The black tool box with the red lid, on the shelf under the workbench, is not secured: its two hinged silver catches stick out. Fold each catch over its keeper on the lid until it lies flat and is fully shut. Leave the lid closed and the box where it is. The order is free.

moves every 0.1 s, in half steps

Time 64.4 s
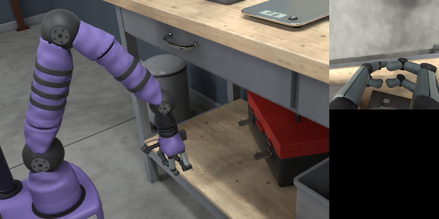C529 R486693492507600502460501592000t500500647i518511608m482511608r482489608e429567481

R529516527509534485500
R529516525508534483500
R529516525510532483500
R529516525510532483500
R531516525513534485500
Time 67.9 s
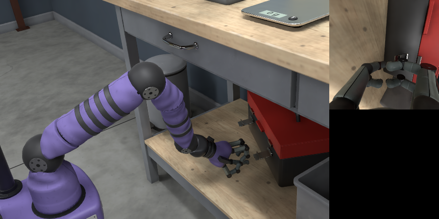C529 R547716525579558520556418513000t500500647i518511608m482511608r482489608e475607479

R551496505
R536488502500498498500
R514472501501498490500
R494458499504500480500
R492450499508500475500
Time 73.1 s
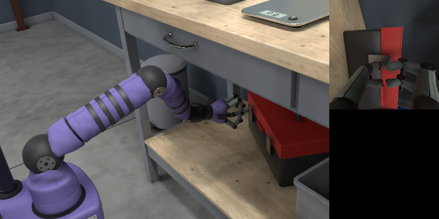C529 R557698582595520524520402505000t500500647i518511608m482511608r482489608e474624514

hold
hold
hold
R479500494e501496494
R454504486
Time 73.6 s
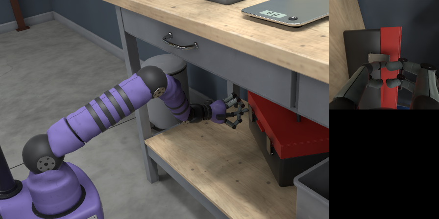C529 R554698581595519524519402504000t500500647i518511608m482511608r482489608e475624514

R434508483
R422510480
R418512480
R420510482e494490505
R434508485
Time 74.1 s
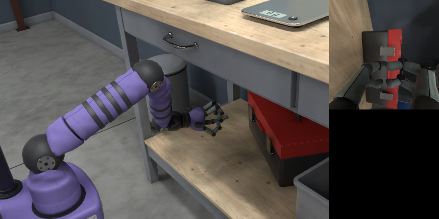C529 R533700576595519524519402504000t500500647i518511608m482511608r482489608e473619514

R453506489
R475504494
hold
hold
R500500500
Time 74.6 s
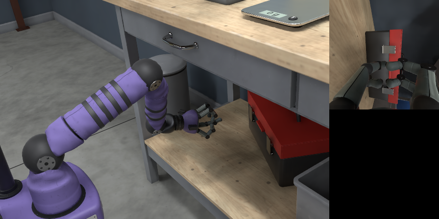C529 R529701574595519524519402504000t500500647i518511608m482511608r482489608e472619515

hold
hold
hold
hold
hold
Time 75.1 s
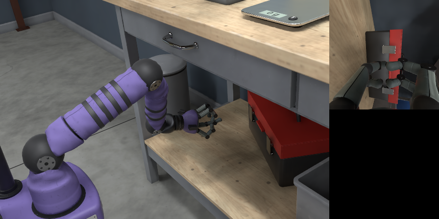C529 R529701574595519524519402504000t500500647i518511608m482511608r482489608e472619515

done
